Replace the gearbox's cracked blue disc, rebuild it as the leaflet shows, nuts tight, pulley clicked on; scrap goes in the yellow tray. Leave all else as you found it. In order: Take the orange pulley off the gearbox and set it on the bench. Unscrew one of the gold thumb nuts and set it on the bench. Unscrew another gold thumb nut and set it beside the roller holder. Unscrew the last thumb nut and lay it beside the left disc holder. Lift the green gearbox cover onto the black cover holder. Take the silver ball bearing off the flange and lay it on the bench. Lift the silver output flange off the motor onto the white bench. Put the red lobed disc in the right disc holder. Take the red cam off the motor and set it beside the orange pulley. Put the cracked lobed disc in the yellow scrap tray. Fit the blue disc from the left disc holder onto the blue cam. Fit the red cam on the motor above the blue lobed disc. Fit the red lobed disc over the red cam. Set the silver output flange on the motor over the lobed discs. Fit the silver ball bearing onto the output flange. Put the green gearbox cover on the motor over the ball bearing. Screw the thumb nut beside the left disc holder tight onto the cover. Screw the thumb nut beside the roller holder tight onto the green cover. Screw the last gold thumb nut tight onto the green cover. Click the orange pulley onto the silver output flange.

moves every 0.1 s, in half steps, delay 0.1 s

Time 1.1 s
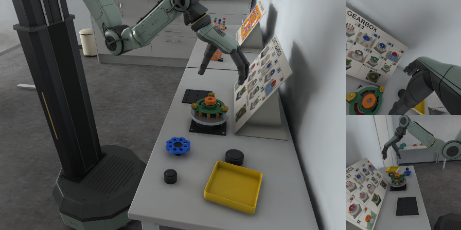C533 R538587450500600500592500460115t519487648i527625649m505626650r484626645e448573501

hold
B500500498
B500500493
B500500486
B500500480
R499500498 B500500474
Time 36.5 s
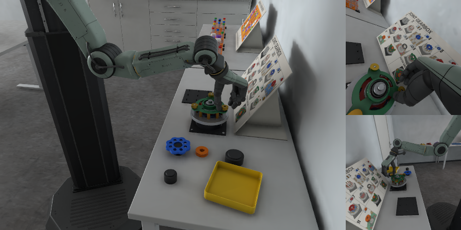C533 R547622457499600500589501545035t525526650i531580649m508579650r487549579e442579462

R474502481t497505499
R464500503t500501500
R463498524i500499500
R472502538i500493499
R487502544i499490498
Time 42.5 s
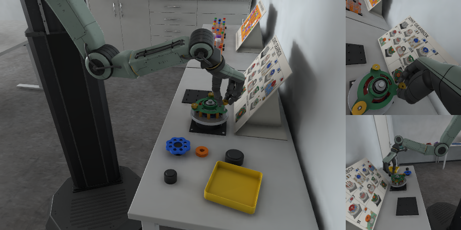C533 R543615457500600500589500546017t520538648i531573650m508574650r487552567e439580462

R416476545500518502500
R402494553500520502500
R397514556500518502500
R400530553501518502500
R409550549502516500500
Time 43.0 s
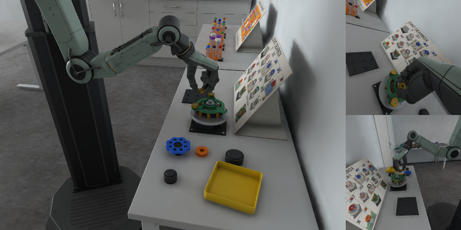C533 R521611470500600499595500531017t520538648i531573650m508574650r487552567e416588471

R416566545500516500500
R433580537500514502500
R450588526501510502500
R469584517502508500500
R483572508500506500500
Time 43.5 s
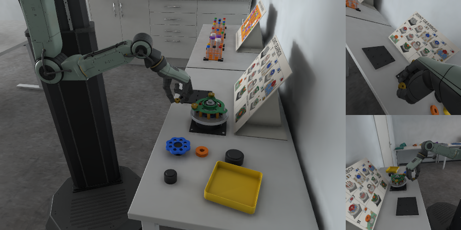C533 R500629481500600500599500517017t520538648i531573650m508574650r487552567e387589475

R493554502
R498538501
R500524500
R500516500
R500508500
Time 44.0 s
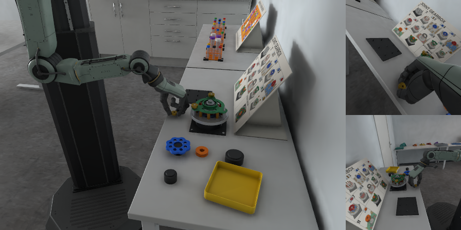C533 R498643482499600500599501514017t520538648i531573650m508574650r487552567e383589475

hold
hold
R500500500t501509498i499495499m500496499
Rt500499500i500499500m500499500
Ri500501500m500501500
R500500500500502500500
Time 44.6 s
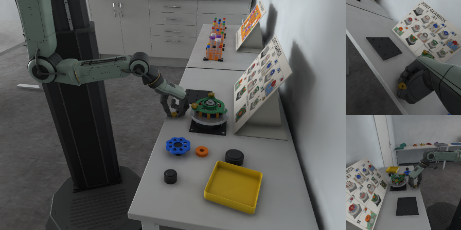C533 R498644482500600500599500514018t520537649i531573650m508575650r487552567e383589475

Rt500501500i500502500m500501500
R500498500500498500500t500500499m500501500
R500488500t500496500i500506500m500505500r500500501
R502470500500502500500t500491500i500509500m500509500r500498506
R506442500500512500500m500507500r500497508
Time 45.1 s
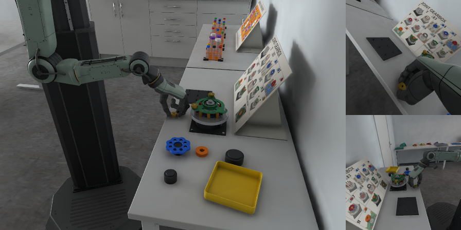C533 R498643482500600500599500515023t519535648i531576650m508577650r487552567e383589475

R515418500500522500500t500496500r500497508
R531406502500536500500r500499506
R549406502500548500500t500501500r500500504
R567418503500558502500
R580434504500564502500r500500502
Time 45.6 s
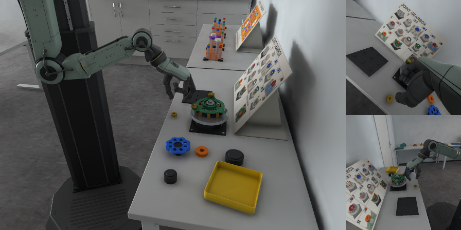C533 R504622482501600500599499488037t519528648i531584650m508584650r487548578e392590474

R585452505500566500500r500500501
R583470505498566500500
R577486505498564501500
R569500505500560502500
R553512501498550500500
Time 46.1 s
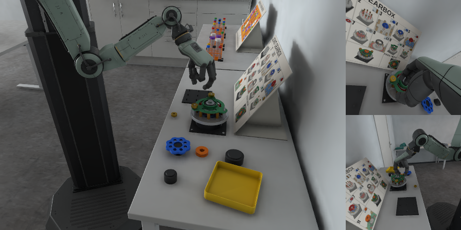C533 R526610483500600500573500432037t519528649i531584650m508584650r487548580e424586481

R537520501498538500500
R520520501500526500500
R508516500500516498500
R502510500
hold
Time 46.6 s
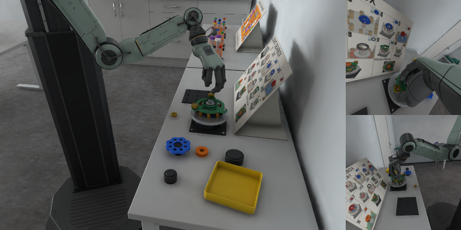C533 R535615483500600500546500411037t519528649i531584650m508584650r487548580e438581486

hold
hold
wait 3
R498510500
R498522500
R498526500
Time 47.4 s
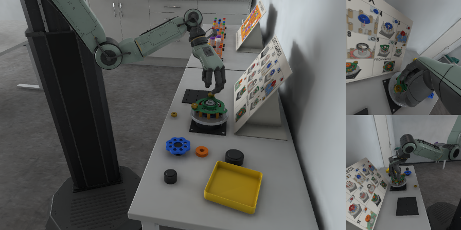C533 R536616483500600500546500411037t519528649i531584650m508584650r487548580e437581486

R500524500
R500518500
R500514500
hold
hold
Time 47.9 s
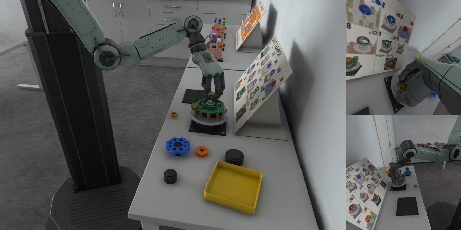C533 R535622483500600500546500411037t519528649i531584650m508584650r487548580e436582486

Ri499500500
hold
Rt500501500i500498500m500498500
Rt500505500i500495500m500495500
Ri500495500m500495500
R500500500500498500500t500504500i500494500m500495500
Rt500504500i500494500m500495500
R498500500500498500500i500494500m500495500
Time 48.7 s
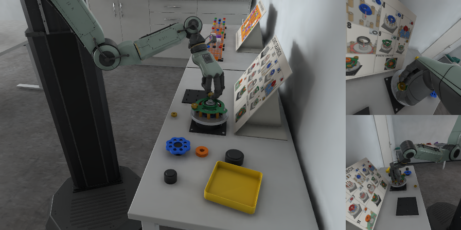C533 R536622483500600500547500412027t520533649i531579650m508579650r487548580e436582486

Rt500504500i500494500m500495500
Rt500504500i500498499m500500499
R500502502500498502500t500501500m500501499
Rt501510497i499492497m500493497r500500499
R500500500500494500500t502521493i498486496m499487496r500500496
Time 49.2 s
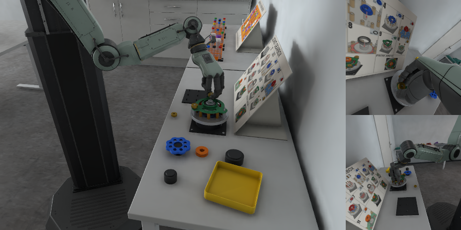C533 R535622483500600500548500412020t520536649i531575650m508576650r487548580e436582485

R498500500500476500500t502525491i497483495m499485494
R498500500500456500500t502527490i497484495m499485494r500500496
R498498500502444500500t502524492i497486496m500487495r500500497
R498498500502438500500t502527490i497485495m499486494r500500497
R498500500500436498500t502528489i497484494r500500497
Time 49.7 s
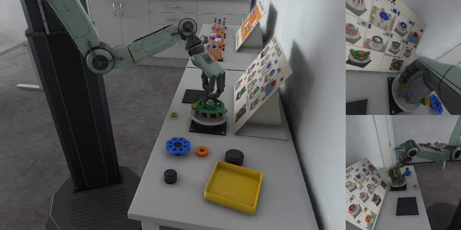C533 R535622483499600500572500430016t520538648i532573650m508574650r487548575e429584482

R498500500500436498500r500501497
R498500500500436500500r500501497
R498500500502436500500r500501497
R498500500502436500500
R498500500500442498500r500501498
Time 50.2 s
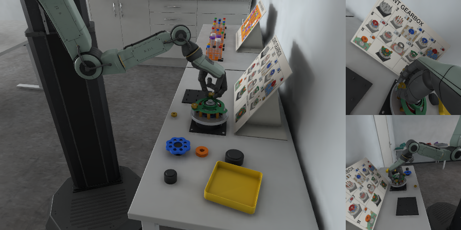C533 R535622483499600499599500485015t520539648i532572650m507573650r487549570e422587477

R498498500500464498500
hold
Rr500501499
Rt502525490i497486495m500487494
Rt501516495i498491497m500491497
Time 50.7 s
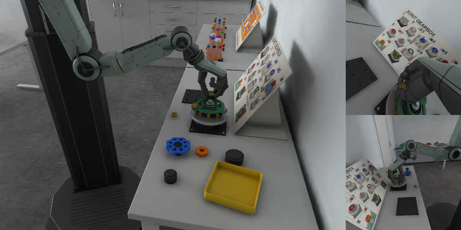C533 R535622483501600500599500513015t520539648i532572650m507573650r487551567e422587475

R500500500t500506499i499497499m500497499
R500500500500498502500t500500501i500501500m500501500r500499501
R498500500t500500499
R498500500502498500500t500500499m500501500
R500500500502500500500t500500499i500500499
R501500502500502500500t500498500i500502500m500503500
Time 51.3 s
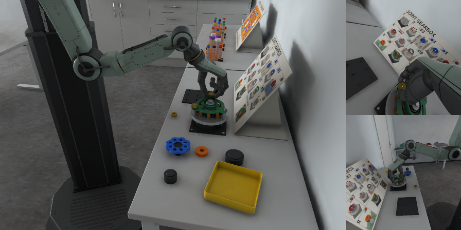C533 R535622483500600500599500514020t520536648i532574650m507575650r487550568e423587475

R505500520t500495500i500507499m500505499r500499503
R511500532i499506500m501505499r500499506
R518500509m501502500r500498507
R520498476t500500501i499500501r500499507
R509498457r500500505
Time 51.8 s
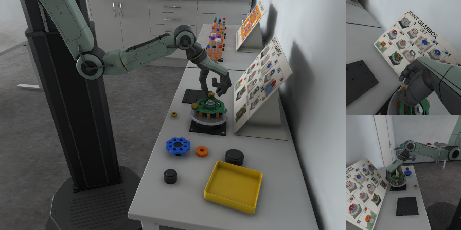C533 R538622486500600500599500513032t522529648i531580650m508580650r487548575e425586475

R494500451t495505500i500499500r500500504
R480500466t494509499
R468502488
R467500514t498502499
R473500534
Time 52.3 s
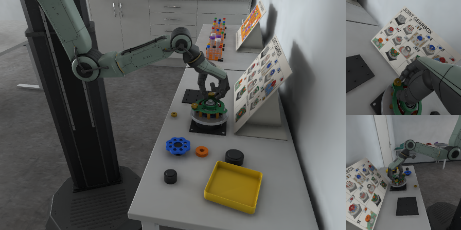C533 R534622478500600500599500513029t518534649i531584651m508580650r487548580e422587473

R485502544t501499500i499493499
R499504543i499490498
R516504535t501498500i499493498m501493498
R527502515t501499500i500499500m501492498
R532498488i500502500
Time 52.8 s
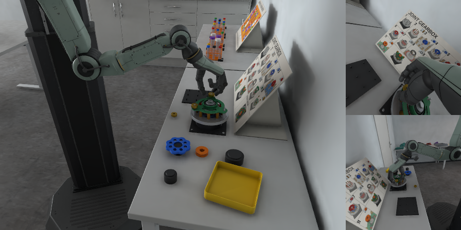C533 R535622488500600500599500513027t519533648i530577649m508580650r487548580e422587476

R525500465i500502501m500500501
R509498457m500501500
R493500453t494505499m500501500
R481500468t493508499
R469502490t498504500
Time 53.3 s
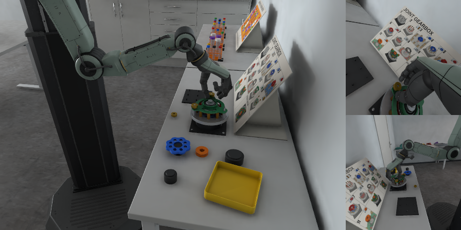C533 R537622479500600500599500513029t519531649i531579650m508579650r487548580e425586474

R467500514t500501500
R471500534t501499500
R484502546
R501504546t501499500i500489498m500499500
R516504535i500492498m500493499
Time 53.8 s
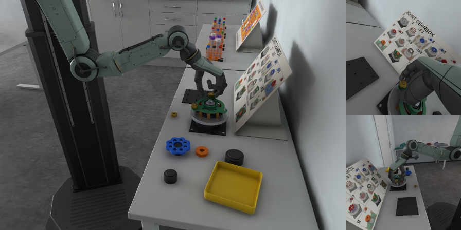C533 R533622484501600500599499512032t519533649i531581651m508586651r487548580e420587475

R527502515i500499499m500492498
R532498488i500502500
R525500465m500500499
R509498457m500501501
R493500455t494505499
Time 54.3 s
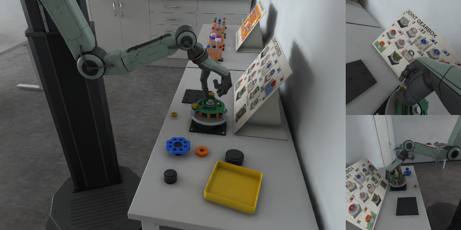C533 R539622484499600500599501513033t525527650i531579650m508579649r487548580e426586475

R481500468t493508499
R470502488
R467500514t500501500
R473500534
R484502546t502499500i499493499
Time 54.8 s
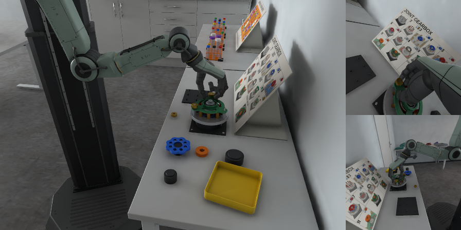C533 R533622480501600500599499512031t518534649i531588651m508579650r487548580e421587474

R501502546t501499500i499489499
R516504535i499492499m501494498
R527502515i500499500m500492497
R530500487i500502500
R525500467m500499500
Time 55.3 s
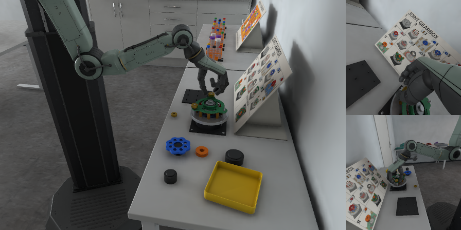C533 R537622487500600500599500513026t519533649i531577650m508579649r487548580e423586476

R511498457m500501501
R495500453
R481500468t494508498m500501500
R468500490
R467500514t500501500
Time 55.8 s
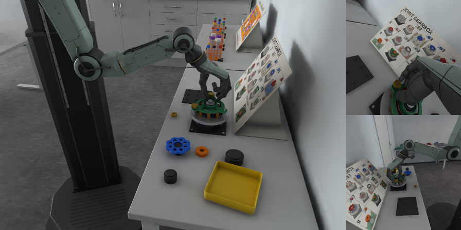C533 R536622478500600500599500513028t519533648i531579650m508579650r487548580e424586474

R473500532
R484502546i500493499
R501504546i499489498
R516504535i499492498
R527502515i500499500m501492498
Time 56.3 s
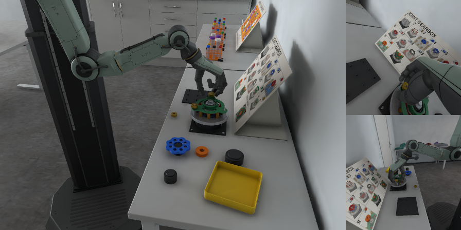C533 R533622487500600500599500513030t519533649i530578650m508584651r487548580e420587475

R532498488i500502501m500496499
R525500467m500499500
R509498457i500501500m500501500
R493500453
R481500468t494508499
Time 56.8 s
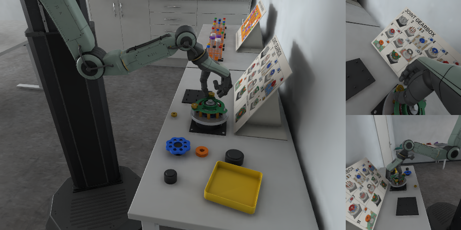C533 R538622481500600500599500513033t522528650i530579650m508579650r487548580e426586474

R469502490t498504499
R467500514t500501500
R473500532t501499500
R487502544i500493499
R499504543i500489498
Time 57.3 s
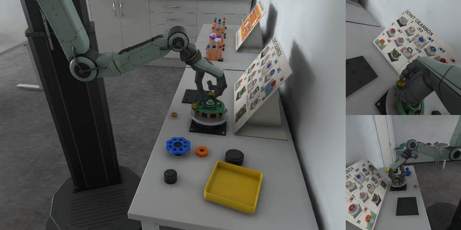C533 R533622482501600500599499512033t519533649i531587651m508583650r487548580e420587474

R505504522i500492499m500494499
R507500496i500499500m500492499
R508498485m500493499
R508500484i500503500m500494498
R505500489m500495498
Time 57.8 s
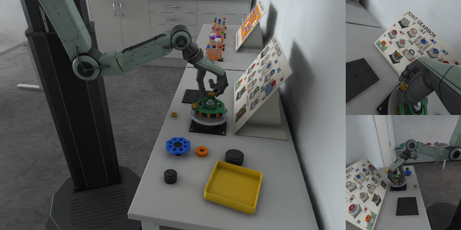C533 R535622484500600500599500513028t520533649i531578650m508580651r487548580e422587475

R501498496i500501500
R500498500
hold
Rm499499500
Rm499500500
R500500500
